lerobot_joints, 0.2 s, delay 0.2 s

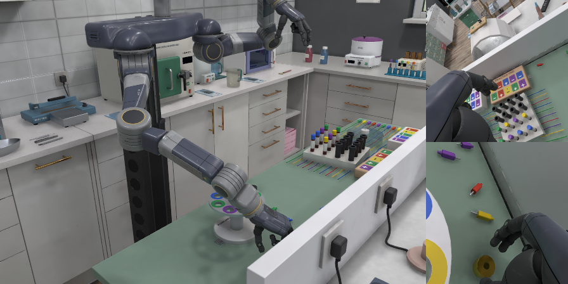R joints 45 68 -91 41 105 -45 -50, 643 -334 40, 0 0 -100, 84 54 0, 44, tips 15 18 124, 24 77 125, 6 77 125, -10 40 66, -21 39 60. L joints 59 99 -35 103 84 -115 41, 417 264 484, 0 0 -100, -100 0 0, 96, tips 15 12 123, 23 -106 124, 6 -106 125, -10 -40 67, -21 -39 60. Torso joints 702. Base. Camera 978 -1100 677, -52 77 -38, 83 55 -2
{"right_j1.pos": 44.5, "right_j2.pos": 68.3, "right_j3.pos": -91.0, "right_j4.pos": 40.8, "right_j5.pos": 104.8, "right_j6.pos": -44.8, "right_j7.pos": -49.8, "right_grip.pos": 46, "right_thumb_x.pos": 15.4, "right_thumb_y.pos": 17.6, "right_thumb_z.pos": 124.0, "right_index_x.pos": 23.8, "right_index_y.pos": 76.5, "right_index_z.pos": 125.2, "right_middle_x.pos": 6.4, "right_middle_y.pos": 76.6, "right_middle_z.pos": 125.0, "right_ring_x.pos": -10.0, "right_ring_y.pos": 40.3, "right_ring_z.pos": 66.0, "right_little_x.pos": -21.2, "right_little_y.pos": 39.3, "right_little_z.pos": 59.9, "left_j1.pos": 58.6, "left_j2.pos": 98.9, "left_j3.pos": -34.6, "left_j4.pos": 103.5, "left_j5.pos": 84.4, "left_j6.pos": -115.5, "left_j7.pos": 40.9, "left_grip.pos": 100, "left_thumb_x.pos": 15.1, "left_thumb_y.pos": 12.3, "left_thumb_z.pos": 123.0, "left_index_x.pos": 23.2, "left_index_y.pos": -105.6, "left_index_z.pos": 124.3, "left_middle_x.pos": 5.9, "left_middle_y.pos": -106.2, "left_middle_z.pos": 125.3, "left_ring_x.pos": -9.6, "left_ring_y.pos": -40.4, "left_ring_z.pos": 66.5, "left_little_x.pos": -20.9, "left_little_y.pos": -38.8, "left_little_z.pos": 60.1, "t1.pos": 702.0, "forward.pos": 0.0, "left.pos": 0.0, "turn_left.pos": 0.0}

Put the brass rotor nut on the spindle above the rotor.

{"right_j1.pos": 42.7, "right_j2.pos": 65.9, "right_j3.pos": -90.7, "right_j4.pos": 36.5, "right_j5.pos": 106.9, "right_j6.pos": -43.5, "right_j7.pos": -54.3, "right_grip.pos": 32, "right_thumb_x.pos": 15.5, "right_thumb_y.pos": 23.9, "right_thumb_z.pos": 124.0, "right_index_x.pos": 23.8, "right_index_y.pos": 68.8, "right_index_z.pos": 125.2, "right_middle_x.pos": 6.4, "right_middle_y.pos": 68.8, "right_middle_z.pos": 125.0, "right_ring_x.pos": -10.1, "right_ring_y.pos": 40.4, "right_ring_z.pos": 65.7, "right_little_x.pos": -21.0, "right_little_y.pos": 39.5, "right_little_z.pos": 59.6, "left_j1.pos": 58.6, "left_j2.pos": 98.9, "left_j3.pos": -34.5, "left_j4.pos": 103.5, "left_j5.pos": 84.4, "left_j6.pos": -115.5, "left_j7.pos": 40.9, "left_grip.pos": 100, "left_thumb_x.pos": 15.0, "left_thumb_y.pos": 12.0, "left_thumb_z.pos": 123.1, "left_index_x.pos": 22.6, "left_index_y.pos": -105.7, "left_index_z.pos": 124.2, "left_middle_x.pos": 5.5, "left_middle_y.pos": -106.2, "left_middle_z.pos": 125.3, "left_ring_x.pos": -9.7, "left_ring_y.pos": -40.6, "left_ring_z.pos": 66.5, "left_little_x.pos": -21.4, "left_little_y.pos": -39.0, "left_little_z.pos": 60.7, "t1.pos": 702.1, "forward.pos": 0.0, "left.pos": 0.0, "turn_left.pos": 0.0}
